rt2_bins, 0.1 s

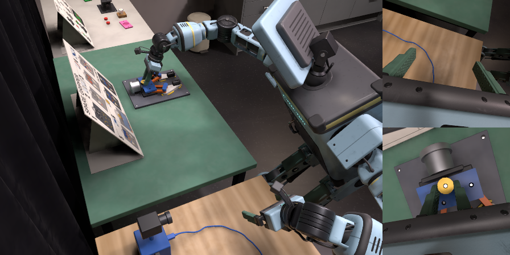R 651 -513 63, 43 3 -90, 6 -100 -1, 28. L 414 307 160, 18 -68 -71, -97 -26 0, 110. Base. Camera 740 711 938, -18 -69 -70, -97 24 1

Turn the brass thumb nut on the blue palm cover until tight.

0 128 128 128 128 128 115 255 128 128 128 128 128 128 0 128 128 128
